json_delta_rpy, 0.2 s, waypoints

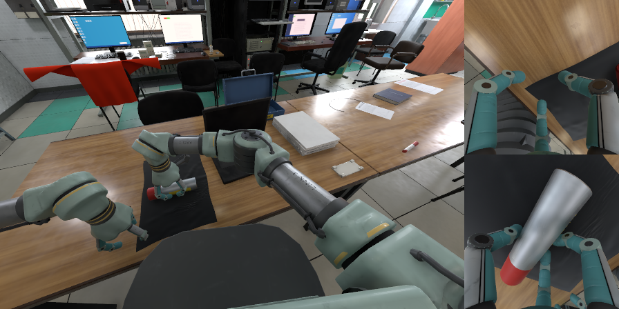R 452 184 775, 0 0 -100, -98 -20 0, 42, tips 0 -41 147, 16 17 143, -16 17 143. L 301 288 787, 0 0 -100, 98 20 0, 59, tips 0 38 146, 33 -19 146, -33 -19 146. Base. Head -6 45. Camera 107 -5 1303, 70 -8 -71, -10 -99 0

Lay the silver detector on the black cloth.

{"right": {"position": {"x": -0.3, "y": -0.1, "z": -6.2}, "rotation": {"roll": -0.1, "pitch": -0.3, "yaw": -0.2}, "grip": 0.19, "thumb": {"thumb_x": 0.0, "thumb_y": 24.8, "thumb_z": -7.1}, "index": {"index_x": -8.9, "index_y": -14.1, "index_z": -6.0}, "middle": {"middle_x": 9.6, "middle_y": -13.1, "middle_z": -6.5}}, "left": {"position": {"x": -0.4, "y": -0.1, "z": 0.2}, "index": {"index_x": 0.5, "index_y": -0.4, "index_z": 0.3}, "middle": {"middle_x": -0.5, "middle_y": -0.5, "middle_z": 0.3}}, "base": {"forward": -0.1, "left": 0.1, "turn_left": 0.0}}
